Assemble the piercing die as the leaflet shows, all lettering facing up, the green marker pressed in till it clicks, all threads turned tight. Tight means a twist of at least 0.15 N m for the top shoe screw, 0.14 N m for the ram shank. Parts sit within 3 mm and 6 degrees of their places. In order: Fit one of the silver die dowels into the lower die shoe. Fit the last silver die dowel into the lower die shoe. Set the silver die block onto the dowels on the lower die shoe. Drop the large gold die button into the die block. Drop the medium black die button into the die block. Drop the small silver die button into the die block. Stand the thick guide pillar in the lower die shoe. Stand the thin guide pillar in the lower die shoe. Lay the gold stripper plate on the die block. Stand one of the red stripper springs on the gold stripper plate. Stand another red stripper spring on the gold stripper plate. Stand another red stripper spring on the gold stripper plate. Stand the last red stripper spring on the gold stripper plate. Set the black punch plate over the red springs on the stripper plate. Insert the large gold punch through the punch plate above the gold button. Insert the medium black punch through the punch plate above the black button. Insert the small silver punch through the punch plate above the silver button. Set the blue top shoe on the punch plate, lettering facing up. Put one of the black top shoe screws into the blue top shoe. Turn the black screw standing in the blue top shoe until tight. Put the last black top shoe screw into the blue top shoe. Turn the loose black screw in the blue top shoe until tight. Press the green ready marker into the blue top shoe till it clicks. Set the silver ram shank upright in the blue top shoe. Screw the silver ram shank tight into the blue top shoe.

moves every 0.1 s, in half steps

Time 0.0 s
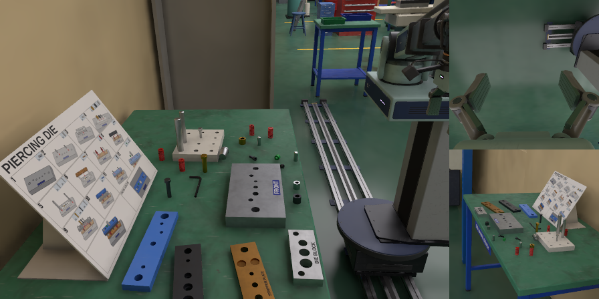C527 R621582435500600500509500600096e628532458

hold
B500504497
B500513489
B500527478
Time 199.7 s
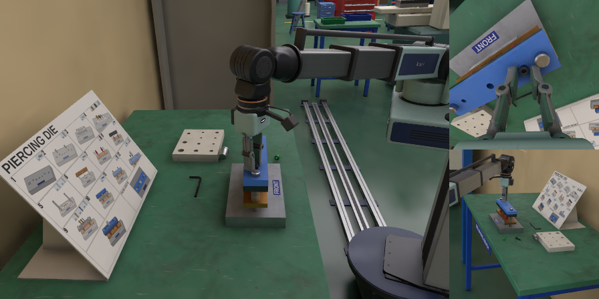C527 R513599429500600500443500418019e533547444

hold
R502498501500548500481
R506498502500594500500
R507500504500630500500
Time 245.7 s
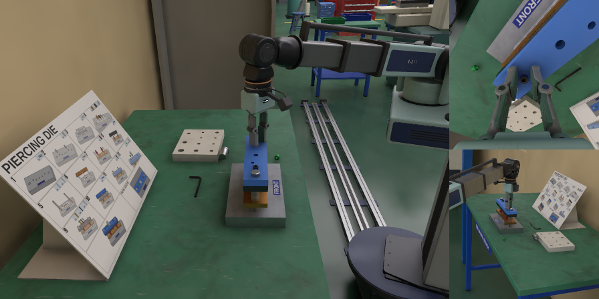C527 R519599460500600500431500428019e540547472

R499500497500544500500
R493500496500616500500
R491500495500642500500
R491500497500650500500
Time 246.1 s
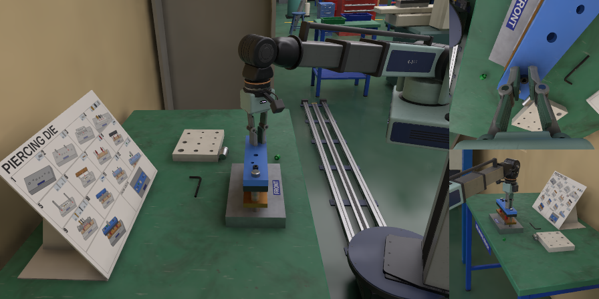C527 R518599460501600500407500464012e539547472

R490500499502650501500
R491500503502650501500
R492500504500650500500
R494500506500650500500
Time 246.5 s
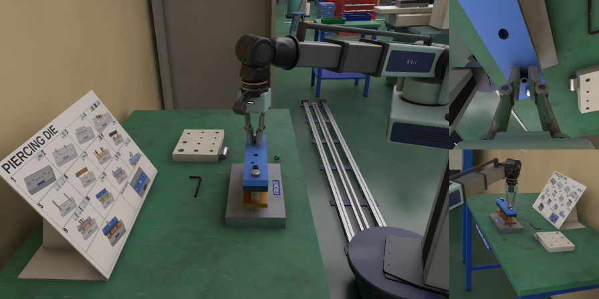C527 R516599460500600500413500550012e538547472

R496500507500634500510
R499500502500550500507
R503500497500454500500
R506500494500384500500
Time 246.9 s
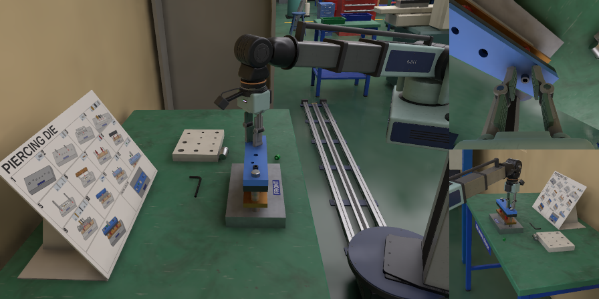C527 R516599460500600500441500580022e537547472

R508500496500358500500
R509500497500352500500
R511498499500350500500
R511500499500350500500
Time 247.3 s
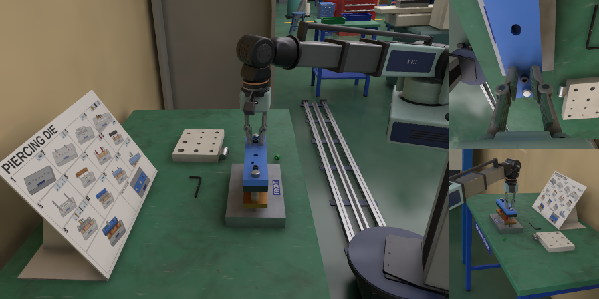C527 R517599460500600500400500507019e539547472

R510500501500350500500
R509500503500350500500
R506500506500358500500
R504500506500400500500
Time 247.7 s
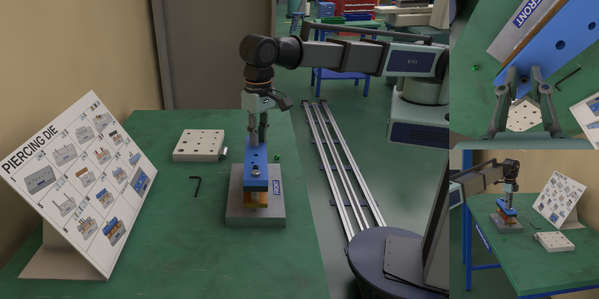C527 R519599460500600500431500427019e540547472

R501500503500448500500
hold
hold
hold
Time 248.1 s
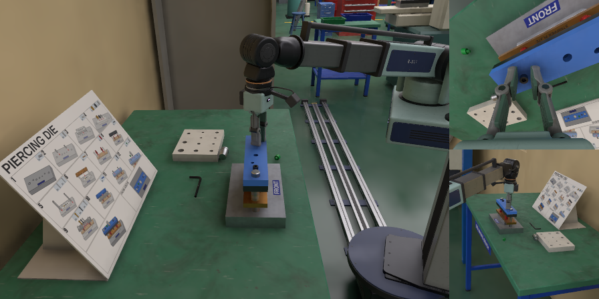C527 R519599461500600500450500413019e540547472

R499500497500550500481
R495500496500600500500
R493500496500638500500
R491500495500648500500
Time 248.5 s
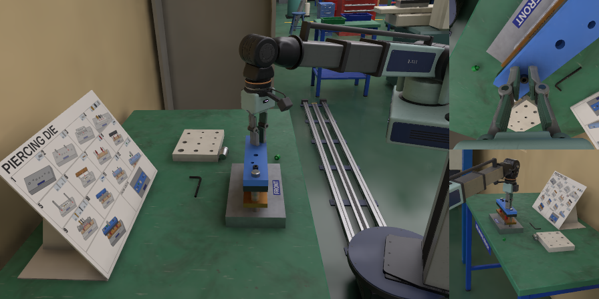C527 R519599460500600500417500444012e540547472

R491500497500650500500
R492500499500650500500
R491500503500648500500
R492500506500648500500
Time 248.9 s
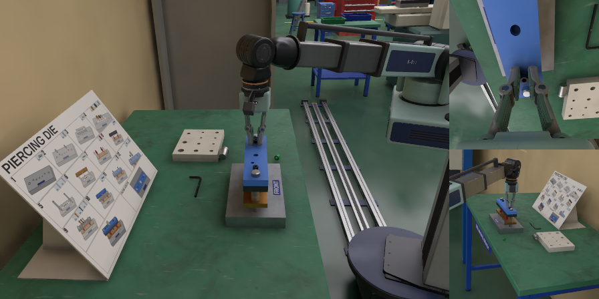C527 R517599460500600500405500530012e538547472

R494500506500650500500
R496500507500634500510
R499500502500552500507
R505500497500456500500
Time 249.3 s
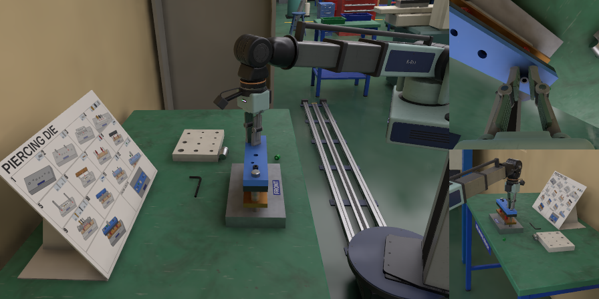C527 R516599461500600500450500586019e537547473

R506500496500384500500
R508500496500356500500
R509500497500350500500
R509500497500350500500
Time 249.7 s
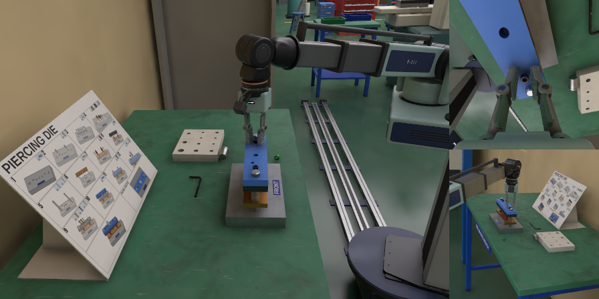C527 R517599460500600500404500529019e538547472

R511500499500350500500
R510500501500350500500
R509500505500350500500
R506498506500368500481
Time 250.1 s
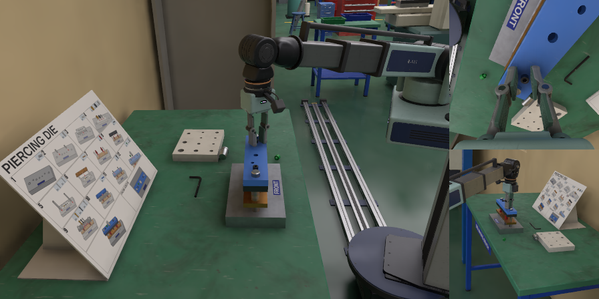C527 R519599460500600500418500443019e540547472

R501500503500450500500
R497500497500546500500
R494500494500616500500
R491500495500642500500
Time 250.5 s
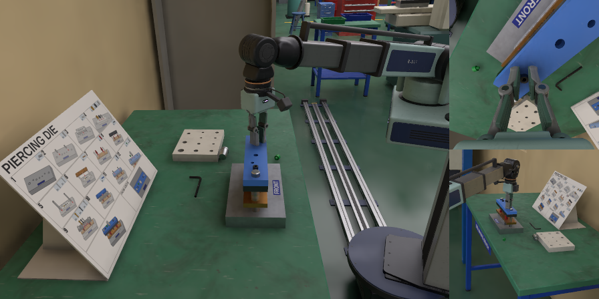C527 R518599460500600500417500445012e540547472

R491500497500648500500
R490500499500650500500
R491500501500650500500
R492500504500650500500
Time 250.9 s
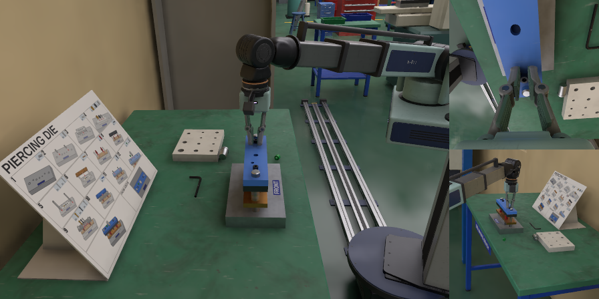C527 R517599460500600500405500530011e538547472

R494502506500650500500
R496502507500634500510
R499500502500550500508
R503500497500454500500
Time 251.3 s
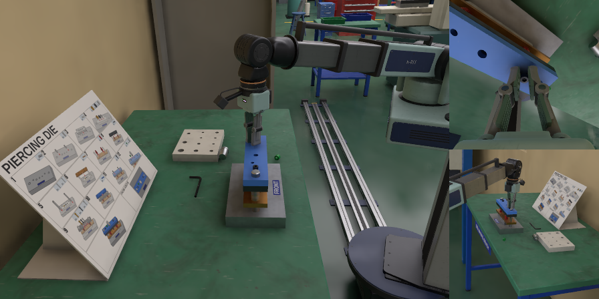C527 R516599461500600500450500586017e537547473

R506502496500384500500
R508502496500358500500
R509500497500352500500
R511500497500350500500
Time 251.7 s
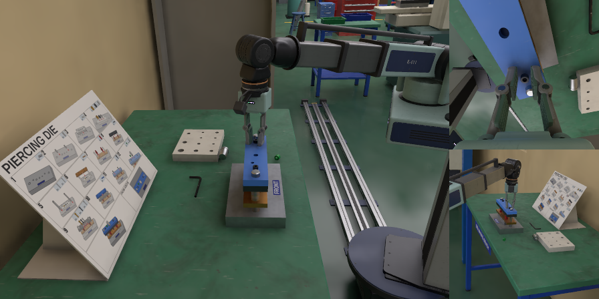C527 R517600460500600500404500529019e538547472

R511498499500350500500
R510498501500350500500
R509500505500350500500
R506500506500366500481
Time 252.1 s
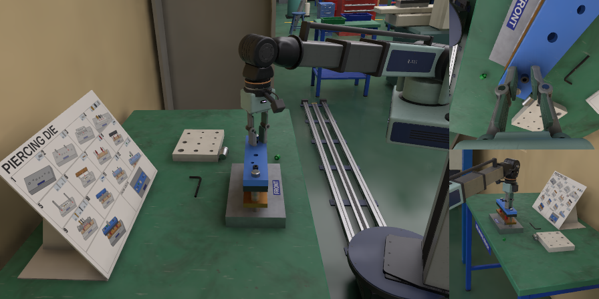C527 R519599460500600500417500444019e540547472

R501500503500450500500
R497500497500546500500
R493500496500616500500
R491500495500642500500
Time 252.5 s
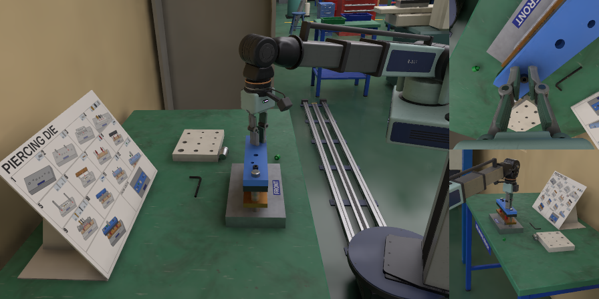C527 R519599460500600500417500445012e540547472

R491500497500648500500
R490500499500650500500
R491500501500650500500
R492500504500650500500
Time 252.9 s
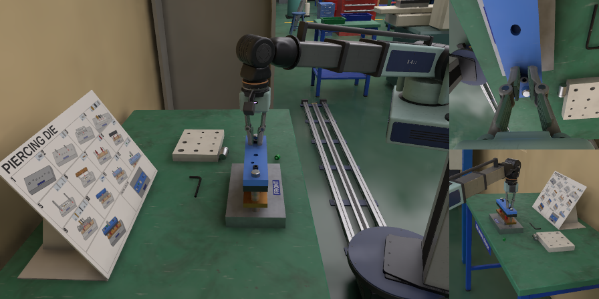C527 R517599460500600500404500530012e538547472

R494500506500650500500
R496500507500634500510
R499500502500550500507
R503500497500456500500
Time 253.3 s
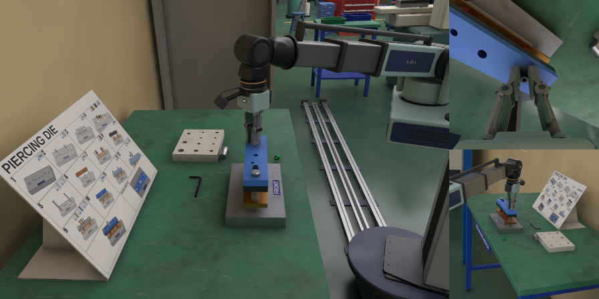C527 R516599461500600500450500586014e537547473

R506500496502384501500
R508500496500356500500
R509500499500350500500
R511500497500350500500
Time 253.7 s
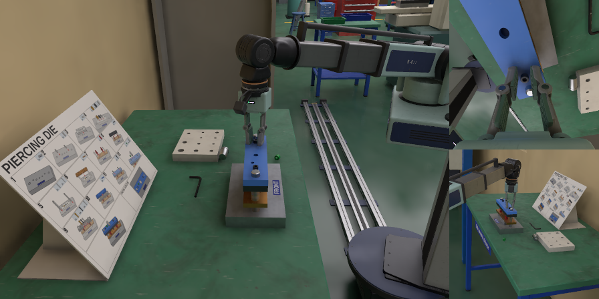C527 R517599460500600500404500529019e538547472

R511500499500350500500
R510500501500350500500
R507500504500350500500
R506500506500368500481
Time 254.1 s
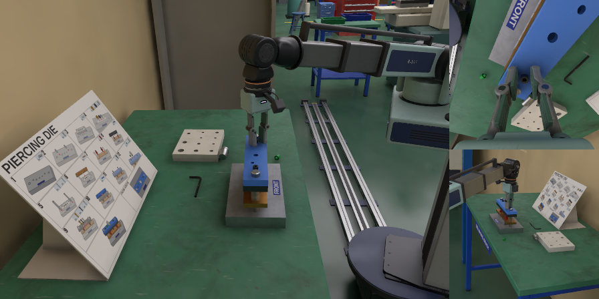C527 R519599460500600500418500443019e540547472

R501500503500450500500
R499500497500546500500
R494500494500616500500
R491500495500642500500
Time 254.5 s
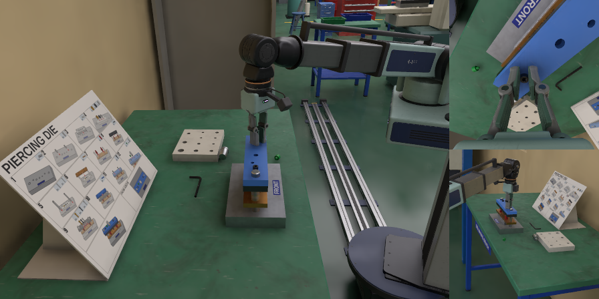C527 R518599460500600500417500445012e540547472

R491500497500648500500
R490500499500650500500
R491500501500650500500
R492500504500650500500
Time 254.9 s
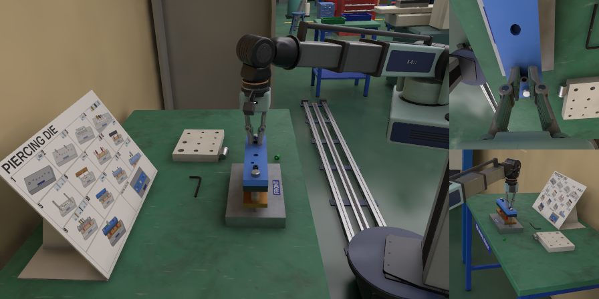C527 R517599460500600500405500530012e538547472

R494500506500650500500
R494500506500634500510
R499500502500550500507
R503500497500454500500
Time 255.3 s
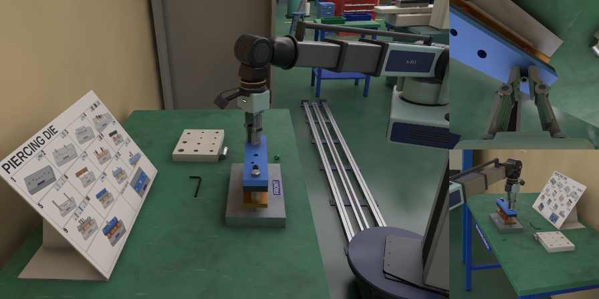C527 R516599461500600500450500587016e537547473

R506500494500384500500
R508500496500358500500
R509500497500352500500
R509500497500350500500
